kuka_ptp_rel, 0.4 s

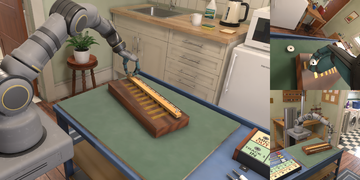R joints -5 49 26 72 -61 70 108, 595 97 94, 1 1 -100, 51 -86 -1, 18, tips 12 22 105, 20 52 105, 6 54 105. Torso joints 568. Base. Camera -71 -576 540, 63 60 -49, 71 -70 5

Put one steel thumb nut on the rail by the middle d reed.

PTP_REL {A1 -5.46, A2 11.69, A3 -3.29, A4 -22.47, A5 5.47, A6 15.78, A7 6.65}
GRIP(18.2)
SET_thumb({thumb_x -2.7, thumb_y -18.4, thumb_z 4.9})
SET_index({index_x 1.4, index_y 7.8, index_z 2.1})
SET_middle({middle_x 0.2, middle_y 7.2, middle_z 1.5})
